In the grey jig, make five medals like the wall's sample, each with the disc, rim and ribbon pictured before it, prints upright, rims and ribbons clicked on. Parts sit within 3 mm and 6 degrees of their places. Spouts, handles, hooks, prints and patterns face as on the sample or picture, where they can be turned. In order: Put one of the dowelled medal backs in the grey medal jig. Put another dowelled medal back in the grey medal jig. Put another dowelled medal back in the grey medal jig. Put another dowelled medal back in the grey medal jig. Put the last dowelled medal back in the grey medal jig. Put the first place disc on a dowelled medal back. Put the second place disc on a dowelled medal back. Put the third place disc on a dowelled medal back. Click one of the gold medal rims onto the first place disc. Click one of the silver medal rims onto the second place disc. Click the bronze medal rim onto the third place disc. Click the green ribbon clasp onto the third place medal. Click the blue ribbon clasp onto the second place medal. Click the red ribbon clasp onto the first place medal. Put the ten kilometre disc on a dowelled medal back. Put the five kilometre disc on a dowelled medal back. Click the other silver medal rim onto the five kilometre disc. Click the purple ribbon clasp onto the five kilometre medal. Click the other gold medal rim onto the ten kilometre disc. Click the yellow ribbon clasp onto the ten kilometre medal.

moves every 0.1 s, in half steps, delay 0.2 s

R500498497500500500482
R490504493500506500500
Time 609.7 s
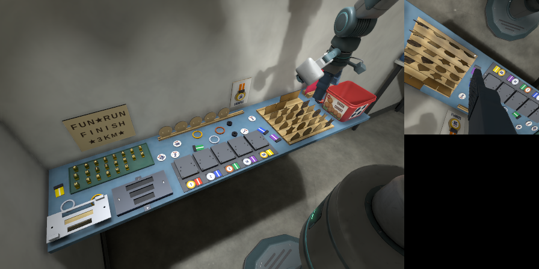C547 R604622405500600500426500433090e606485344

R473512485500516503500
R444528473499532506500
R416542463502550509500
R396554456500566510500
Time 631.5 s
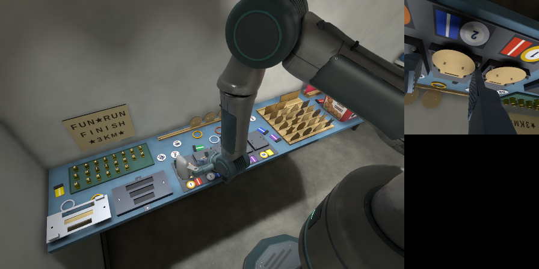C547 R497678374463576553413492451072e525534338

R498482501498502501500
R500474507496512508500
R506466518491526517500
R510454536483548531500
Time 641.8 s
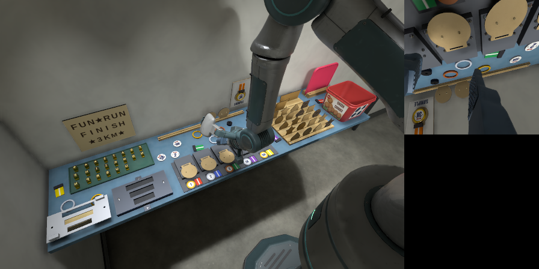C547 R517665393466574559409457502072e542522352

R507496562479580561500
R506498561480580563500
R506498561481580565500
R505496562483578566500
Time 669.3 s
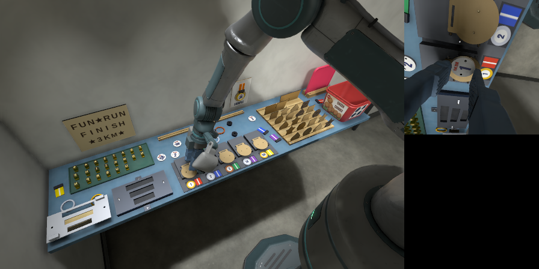C547 R488674363480596478540488409032e536528349

hold
hold
hold
hold
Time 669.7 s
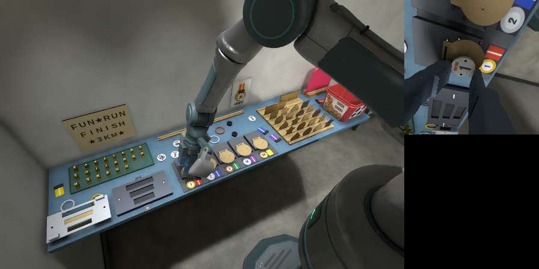C547 R484676359480595478546489412032e534531347

hold
R504498502
R505498504
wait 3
R506502498
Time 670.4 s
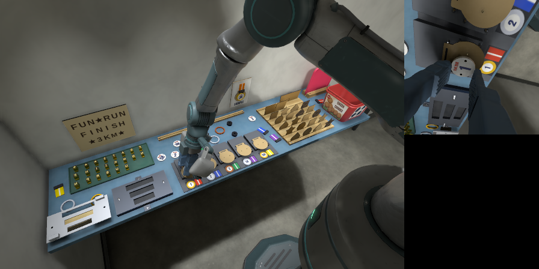C547 R484676360480595478546489412032e534531348

R509508498500498500500
R509510498
R504508499
R503506500
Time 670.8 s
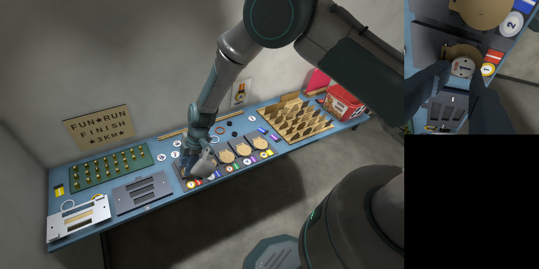C547 R485678360480595477546489412032e534532348

R503504498500502500500
hold
hold
hold
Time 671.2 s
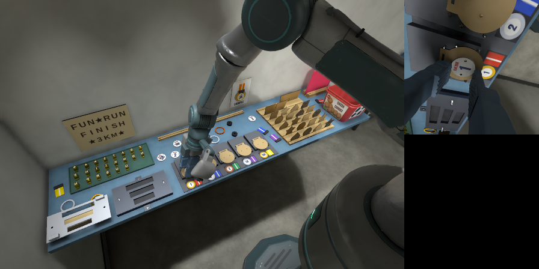C547 R486679360480595477546489412032e533533349

R502498499500500500510
hold
hold
R503498500
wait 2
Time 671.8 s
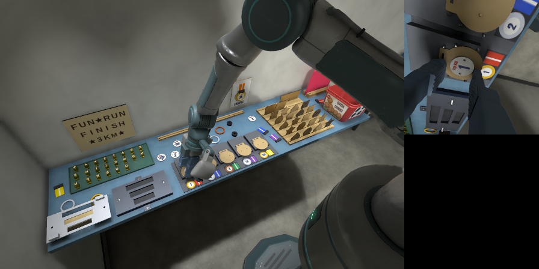C547 R486679360480595477545489412043e533533349

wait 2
R502496499
R503490498
R502484496
R502476499498508497500
R495472504494518495500
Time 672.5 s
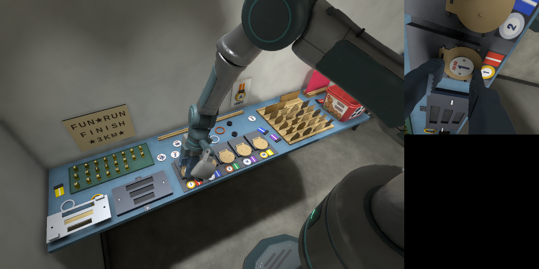C547 R486679360480595477545489412043e534532349

R490472513486532491500
R485476519481546485500
R479484526479554479500
R476492528479558476500
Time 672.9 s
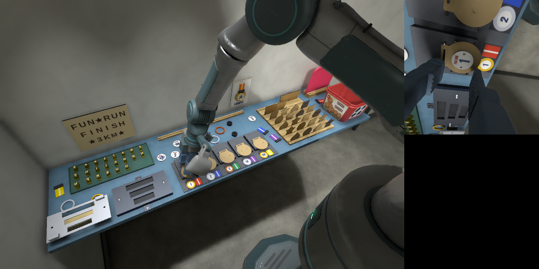C547 R485674360481595475534483408043e535530348

R476498534479558473500
R474498535484558472500
R474498538487558470500
R474498535490558470500
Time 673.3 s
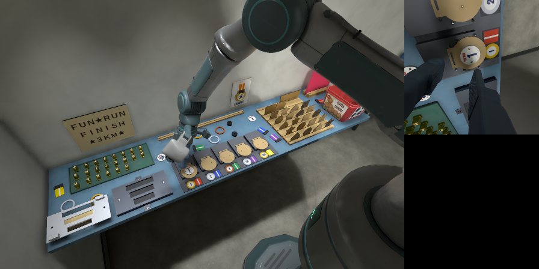C547 R480672366486594468492467406043e534536351

R474498538493558468500
R472500539497558467500
R470506540500558467500
R471512537504556469500
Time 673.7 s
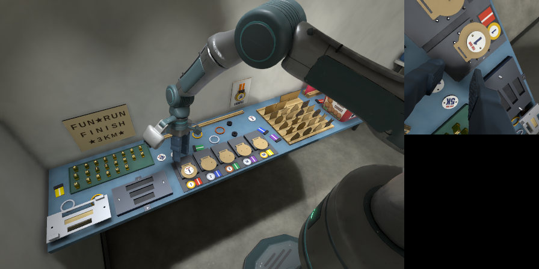C547 R474673374493594465449467421043e532545354

R474520532505550474500
R480526523507540480500
R491526514506524488500
R496518505
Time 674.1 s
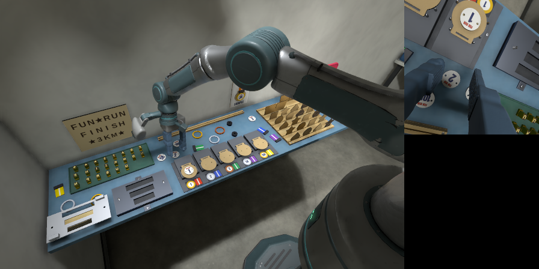C547 R468675382501595468417483447043e529559354

R501508502
R502502499
hold
R503498498500502500500
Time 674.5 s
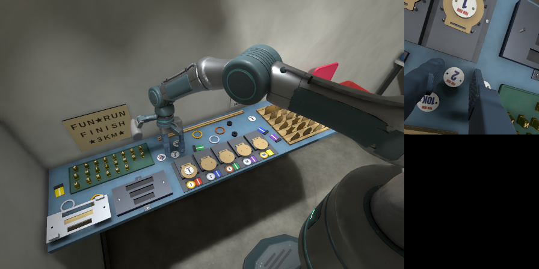C547 R466680384503595470411489455043e528567354

hold
hold
hold
R507502502500502503500
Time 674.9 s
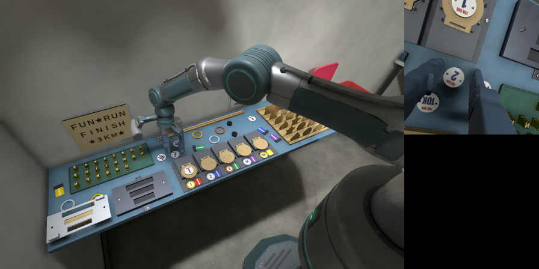C547 R466680384503596471411489456043e528567354

R511508504500506503500
R511514504
R507516502
R503514500
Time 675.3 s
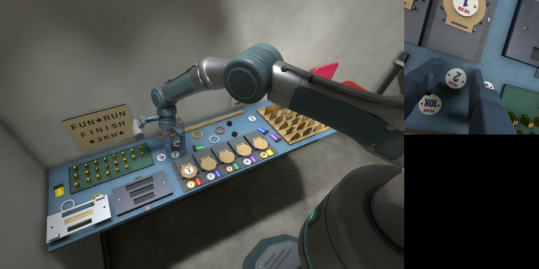C547 R467681384501595470410488458043e528566355

R502510499
R502504499
hold
hold
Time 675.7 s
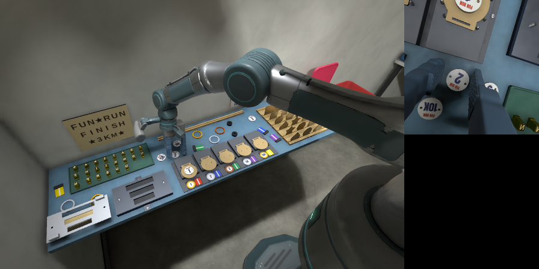C547 R467684385501595470410488459043e529569355

R502502499498500501484
hold
R503500498
R500500497
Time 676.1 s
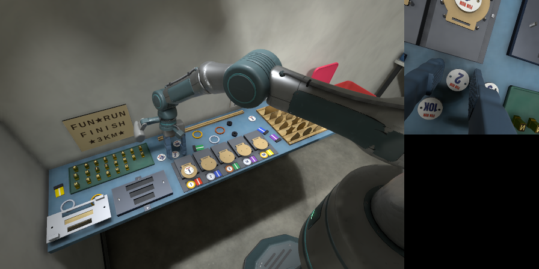C547 R467684385502595470410489459043e529570355

hold
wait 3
R503490498
R503482498
R502470499
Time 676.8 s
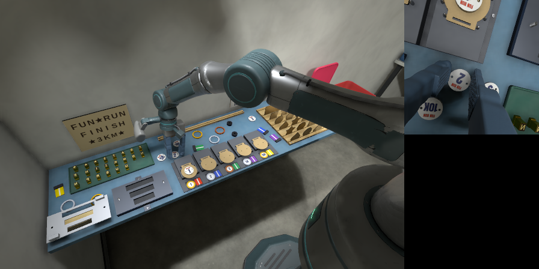C547 R467684385501595470410488459032e529570355

R503464498
R509456496500498500500
R517454492
R532462486499494498500
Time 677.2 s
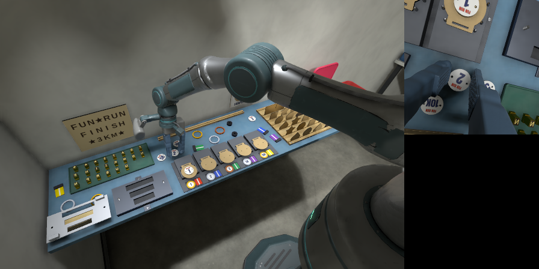C547 R467679385501595470410488459032e529562355

R549478478498492497500
R559490472498490497500
R565494470499490498500
R567494469499488498500
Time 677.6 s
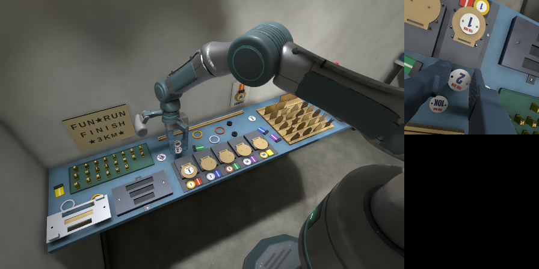C547 R473673382503595469411488455032e530554355

R565496470499488498500
R564496471499488498500
R563498474500488500500
R562498475501488502500
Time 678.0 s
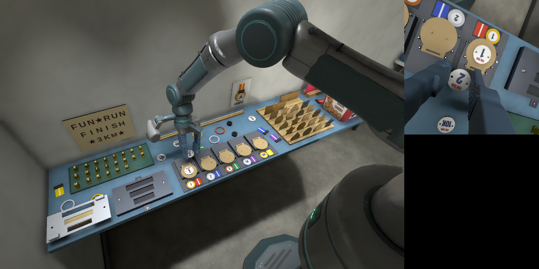C547 R486673376506595469415488449032e533543354

R557500476501488502500
R548504481503490500500
R539510485503492500500
R524512492
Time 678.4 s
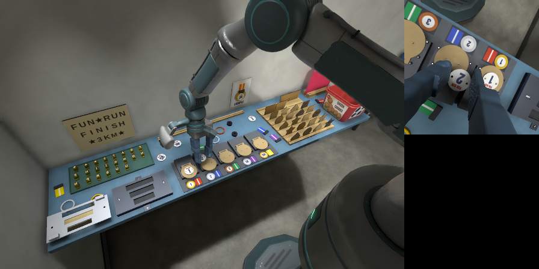C547 R498673371507595470420488442032e536535354

R512512496500496500500
hold
hold
R502496499
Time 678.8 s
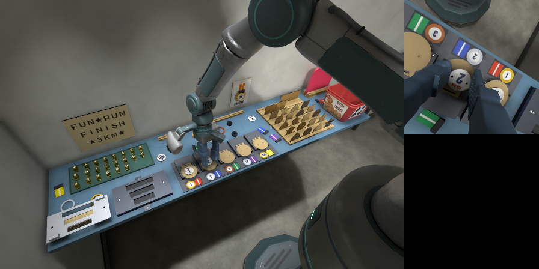C547 R503676370508596472422488438032e537534354

hold
hold
R504504499500502500500
R507510500500504500500
R506512501
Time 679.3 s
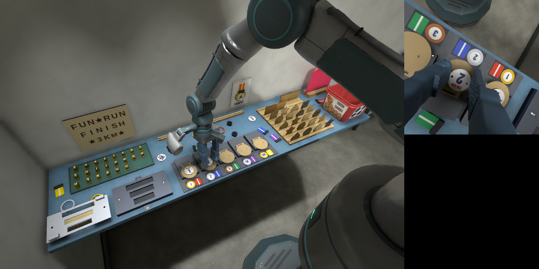C547 R503676369508596472422488438032e537534354

R503508500
R502506499
R500504497
R499502498501502502500
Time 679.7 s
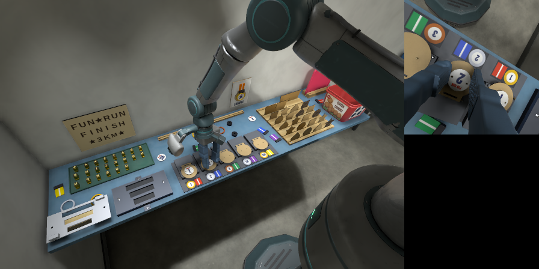C547 R504678370508595471421488439032e537536355

hold
R502496499
hold
hold
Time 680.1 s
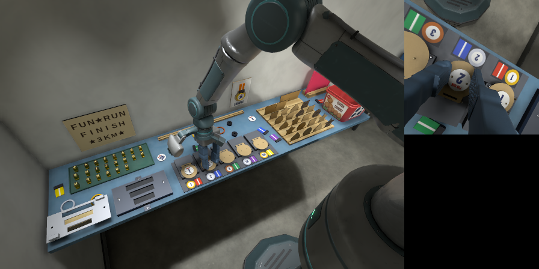C547 R504679369507596472421488440032e537536355

R502498499500500500510
hold
hold
hold
hold
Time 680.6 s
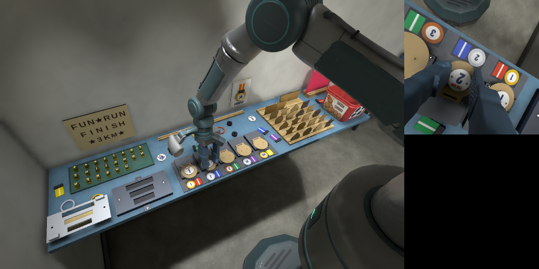C547 R504679369507596472421488440035e537536355

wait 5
R502494499
R500488497
R500482497
R502480499500498500500
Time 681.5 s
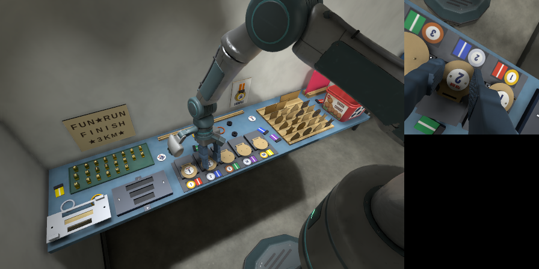C547 R504679369507596472421488440042e537536355

R514480512500492500500
R532484528501482502500
R556488553501470504500
R578494572501458504500
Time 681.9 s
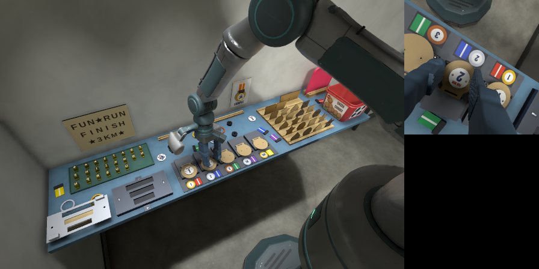C547 R506675372509596473425488435042e539533355

R588496586502450503500
R591496589504446505500
R591496592504444505500
R590498595504444502500
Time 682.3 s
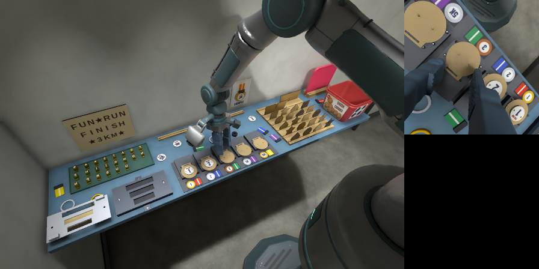C547 R520674386513596476446487417042e545532361

R587500597503444500500
R584500597504444499500
R584500600503444498500
R583500602505444496500
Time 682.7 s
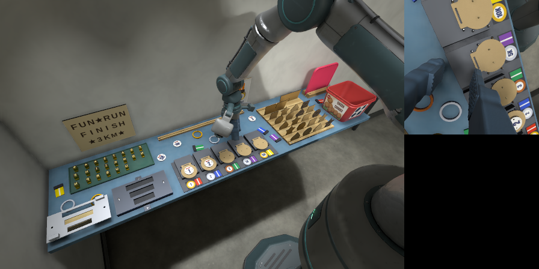C547 R537674405518597483482487403042e555533369

R583502605504444495500
R584504607505444494500
R577508600504448492500
R564516584504456492500
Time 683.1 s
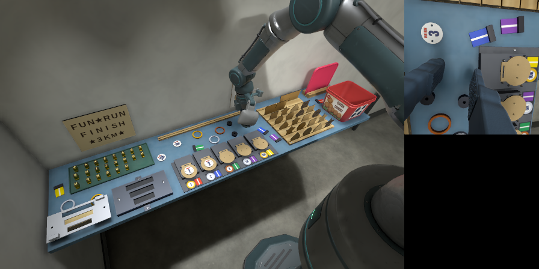C547 R554675426524597493520488403042e564537376

R543520560505468494500
R523518533505482496500
R509510511
R501504502502498499500
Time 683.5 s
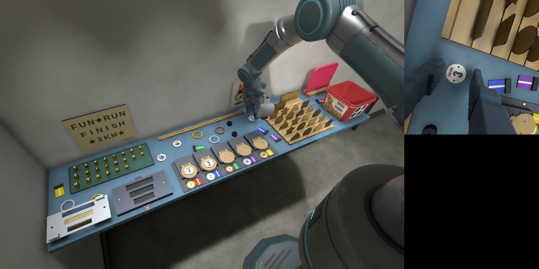C547 R565679442529596502546488412042e571545382

hold
hold
hold
hold
hold
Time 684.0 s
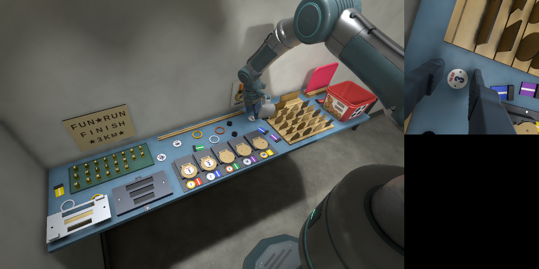C547 R566680443529596503547489413042e571547383

R496496495
hold
hold
hold
R503500500500492500500
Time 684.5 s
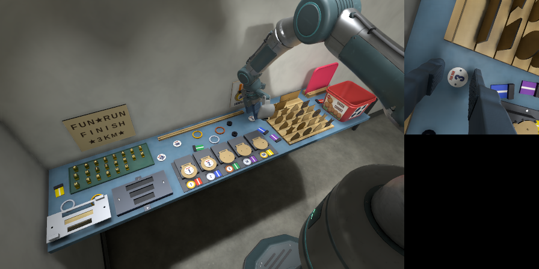C547 R565680443529596504547489413042e571546382

R504502502500484500500
R506502501500480500500
R504502502502482499500
R503508500502488499500
R500516497
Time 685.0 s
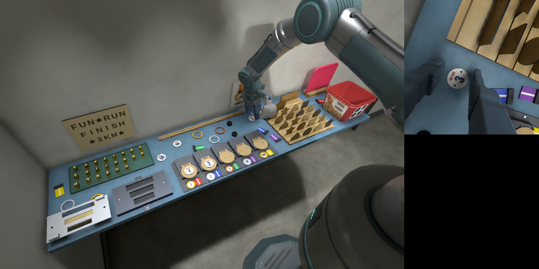C547 R566681443529596506555489417042e571546382

R500516497
R500512497
hold
hold
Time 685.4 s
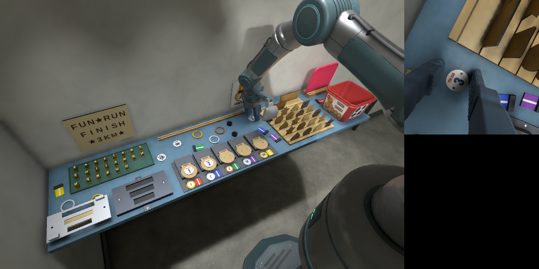C547 R566684443529595508559489420042e571548383

R500502497500500500485
hold
hold
hold
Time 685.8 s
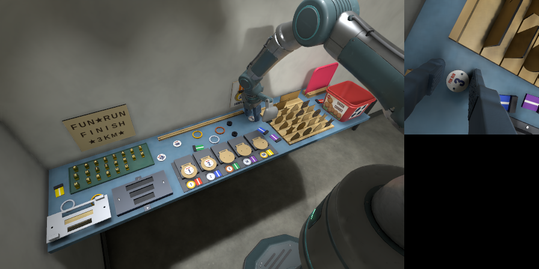C547 R566684444528596509559490420042e571548383

hold
hold
hold
hold
R501500494499500498500
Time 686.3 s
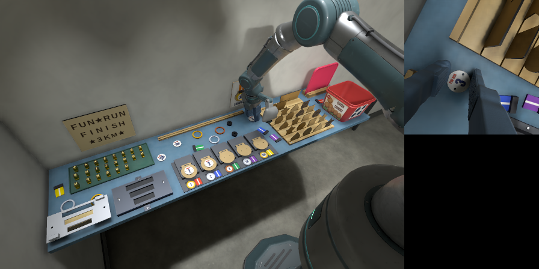C547 R566684444528596509559490420033e571548383

hold
hold
R501492494
R500482493
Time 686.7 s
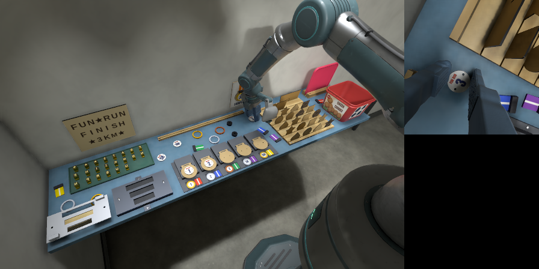C547 R566684444529595508559489420032e571549383

R491470479498500501500
R482462456497502500500
R463452422496502498500
R446452393495502496500
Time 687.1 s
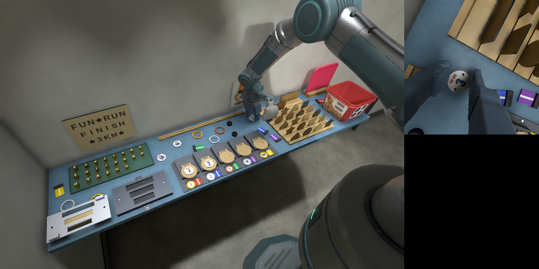C547 R565681441529596507559488420032e571546382

R435464376
R433480373496502498500
R432492375
R429496381499500498500
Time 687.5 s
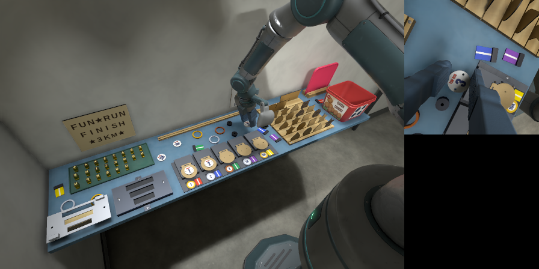C547 R555673420530595506558486420032e563533374

R426498383500498500500
R423500390501496502500
R427506402502496503500
R435512419504496505500
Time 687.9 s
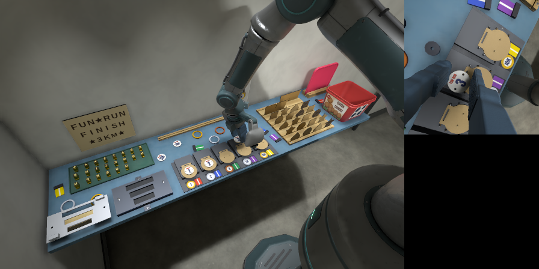C547 R540673396531595506559486420032e550527362

R457514447
R478514471
hold
hold
